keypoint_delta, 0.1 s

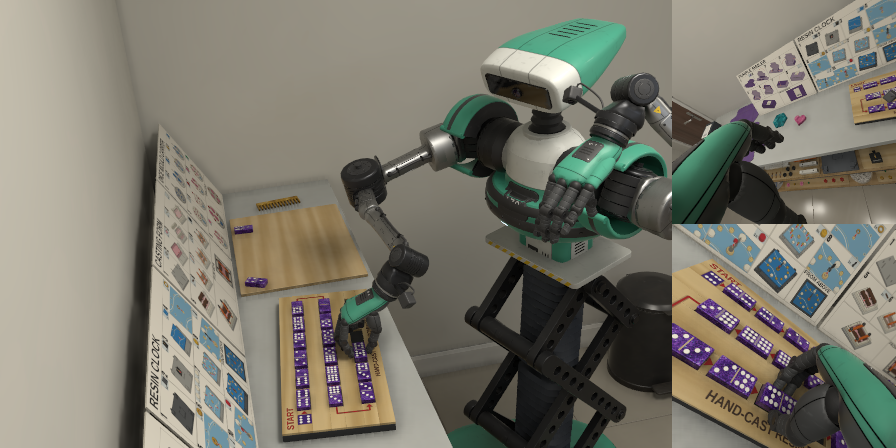R -18 954 1262, -3 100 0, -100 -3 -7, 21, tips 15 29 124, 24 64 126, 6 65 126, -10 43 56, -22 42 51. L 329 573 1062, -3 100 -1, 83 3 55, 96, tips 15 12 123, 21 -106 124, 4 -106 125, -13 -107 122, -28 -104 102. Base. Camera 992, -3 46 89, 100 7 0

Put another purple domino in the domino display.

R500502501485500498515501500t501510498i499494498m500495498r500500500l500500500 L500500500 B500500500
